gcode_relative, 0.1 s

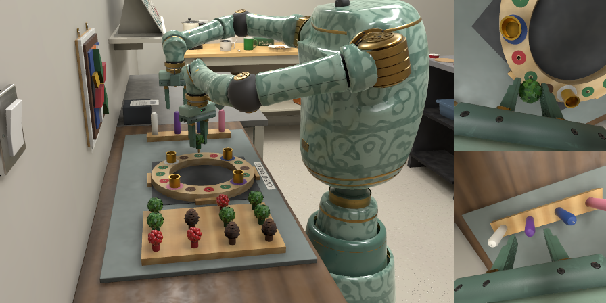R 503 -374 136, 0 0 -100, -100 8 0, 48. L 450 -136 82, 0 0 -100, 80 60 0, 34. Base. Camera 564 1165 557, -14 -92 -36, -99 16 0

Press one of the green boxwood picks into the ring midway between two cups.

T2 G91 G1 X0.0 Y0.0 Z0.0 A0.0 B0.0 C0.0 S24.6
